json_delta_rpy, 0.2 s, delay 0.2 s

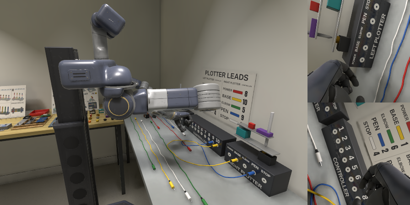R 466 -13 99, 45 -30 -84, 83 48 28, 10, tips 18 29 107, 17 65 108, 6 43 74, -10 40 66, -21 39 59. L 462 469 98, 19 49 -85, -94 35 -1, 10, tips 17 -29 106, 17 -65 108, 6 -44 74, -10 -41 66, -22 -39 59. Base. Camera 39 -736 486, 29 92 -27, 95 -30 -1

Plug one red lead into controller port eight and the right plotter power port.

{"right": {"position": {"x": -1.5, "y": 8.6, "z": -2.0}, "rotation": {"roll": -1.7, "pitch": 0.7, "yaw": -4.1}}, "left": {"position": {"x": -1.3, "y": 23.4, "z": 0.2}, "rotation": {"roll": -0.1, "pitch": 0.1, "yaw": 2.8}}}
